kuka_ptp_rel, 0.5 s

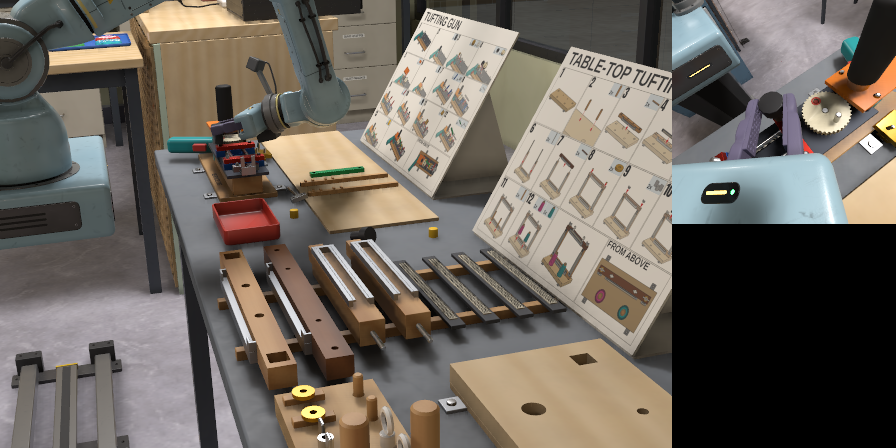R joints -8 62 8 100 6 103 -14, 397 217 853, -84 49 -24, 50 86 0, 25. Torso joints 522. Base. Camera 177 -1373 1218, 24 91 -33, 96 -27 -4

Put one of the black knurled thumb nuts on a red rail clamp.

PTP_REL {A1 0.11, A2 -0.02, A3 0.11, A4 0.11, A5 0.10, A6 -0.23, A7 -0.32}
GRIP(40.0)
